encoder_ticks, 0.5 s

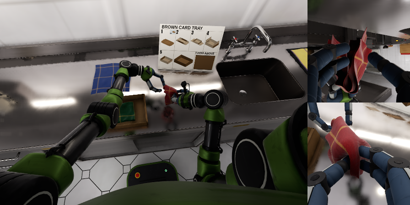R joints 14 -14 139 51 -100 64, 466 -192 194, 71 10 -70, 24 -96 11, 0, tips 0 -11 147, 12 7 148, -12 6 148. L joints -15 41 39 77 -77 149, 573 -127 121, -63 -64 -44, 66 -74 13, 26, tips 0 22 146, 12 -21 147, -12 -21 147. Torso joints 725. Base. Camera 99 -11 813, 48 -7 -88, -15 -99 0
2208,1893,3626,2631,906,2773,0,0,-11,147,12,7,148,-12,6,148,1883,2513,2492,2929,1174,3746,26,0,22,146,12,-21,147,-12,-21,147,725,0,0,2048

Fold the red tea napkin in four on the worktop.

2046,1881,3665,2459,1068,3031,0,0,4,140,12,-4,143,-12,-6,142,1887,2538,2453,2943,1192,3726,26,0,22,146,12,-21,147,-12,-21,147,725,0,0,2048
